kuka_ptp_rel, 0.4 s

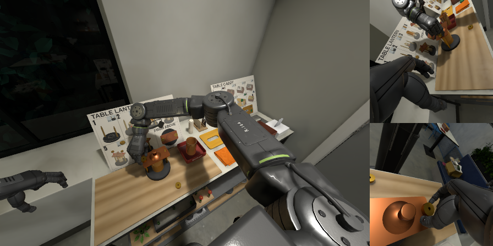R joints 91 22 -103 75 132 -78 -95, 483 -36 137, 0 0 -100, -76 65 0, 19, tips 13 18 105, 13 61 105, 6 37 62, -8 34 55, -18 33 50. L joints 118 76 -120 121 107 -49 -20, 440 235 205, -1 -1 -100, -52 85 0, 60, tips 13 -3 105, 20 -76 105, 5 -76 105, -9 -34 55, -18 -33 50. Torso joints 773. Base. Camera 129 -40 593, 67 -37 -64, -49 -87 0

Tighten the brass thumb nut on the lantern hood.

R: PTP_REL {A1 0.14, A2 2.01, A3 -0.03, A4 2.74, A5 -0.21, A6 3.96, A7 5.23}
R: GRIP(0.0)
R: SET_thumb({thumb_x 0.0, thumb_y 2.5, thumb_z -0.8})
R: SET_index({index_x 0.0, index_y -8.0, index_z -0.1})
L: GRIP(60.6)
